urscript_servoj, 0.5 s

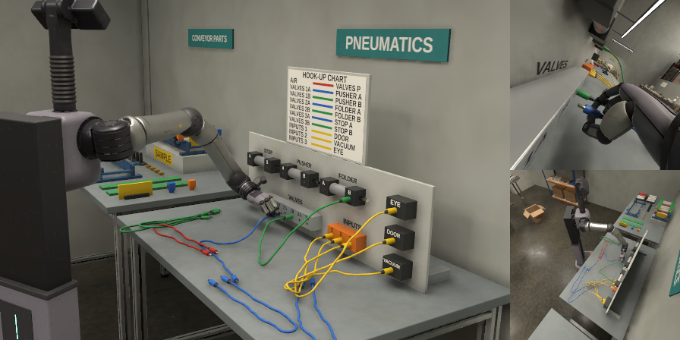R joints 100 9 -5 62 113 72 -14, 517 -427 903, 11 -56 -82, -57 -71 41, 3, tips 14 27 90, 16 47 92, 5 38 52, -9 36 47. Torso joints 825. Base. Camera -1099 -1292 1488, 84 49 -23, 51 -86 1
servoj([1.7485, 0.1581, -0.0947, 1.0894, 1.9730, 1.2575, -0.2506])
rq_move(245)
set_thumb([0.014, 0.027, 0.090])
set_index([0.016, 0.047, 0.092])
set_middle([0.005, 0.038, 0.052])
set_ring([-0.009, 0.036, 0.047])
set_torso([0.825])
set_base([0.000, 0.000, 0.0000])

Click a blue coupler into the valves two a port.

servoj([1.7057, 0.1728, -0.0842, 0.9860, 1.9834, 1.2815, -0.3050])
rq_move(255)
set_thumb([0.016, 0.040, 0.084])
set_index([0.018, 0.035, 0.085])
set_base([0.000, 0.000, 0.0005])
